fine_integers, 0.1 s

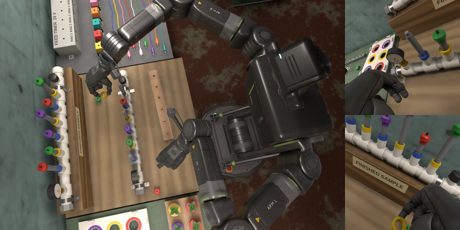R 664 -180 148, -2 29 -96, 100 8 0, 11, tips 16 29 124, 15 66 125, 6 44 67, -10 40 59, -21 40 54. L 456 101 111, 0 0 -100, -86 -50 0, 40, tips 15 -19 124, 24 -74 125, 6 -75 126, -10 -40 66, -21 -39 59. Base. Camera 464 193 991, -6 -27 -96, -98 19 0
66411,-17996,14809,-19690,-21407,-2982,1083,1563,2887,12421,1494,6558,12523,648,4382,6695,-973,4005,5940,-2137,4011,5369,45622,10053,11069,27188,-15652,-16,4012,1497,-1932,12435,2385,-7435,12535,619,-7453,12564,-978,-3990,6615,-2094,-3941,5929,0,0,0

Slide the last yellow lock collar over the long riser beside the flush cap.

62425,-19214,18488,-20332,-20765,-3009,0,1663,3987,12121,1694,5458,12223,648,4382,6395,-976,4107,5806,-2137,4111,5169,45614,10051,11090,27193,-15653,-10,4029,1502,-1915,12484,2384,-7466,12535,616,-7460,12561,-983,-3996,6663,-2068,-3936,5929,-18,1,-1
